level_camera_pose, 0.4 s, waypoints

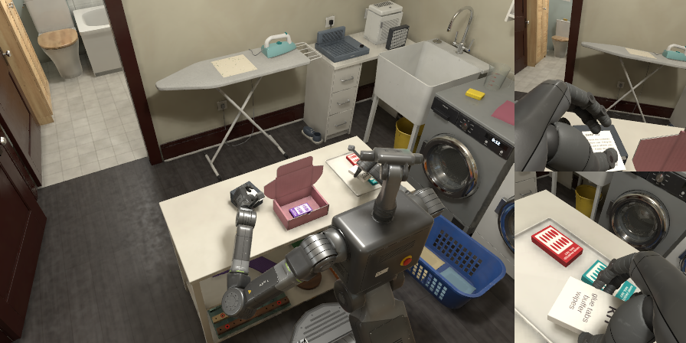R 479 1309 1389, -23 94 25, 75 1 66, 50, tips 15 13 124, 24 78 125, 6 78 125, -10 40 59, -21 39 53. L -45 1186 1142, 45 58 68, 68 27 -68, 25, tips 15 -27 124, 24 -67 125, 6 -66 125, -10 -40 66, -21 -39 59. Base. Camera 2209, -2 68 73, 100 2 0
R620827597477594525575501566050t500500500i500500500m500500500r500500500l500500500 L489797535545558568568527432025t500500500i500500500m500500500r500500500l500500500 B500500500

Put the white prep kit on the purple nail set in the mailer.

R607820587471594518553500585035t501514498i499493499m500493499r499502497l500501499 L489797535545558568568527432024m500501500
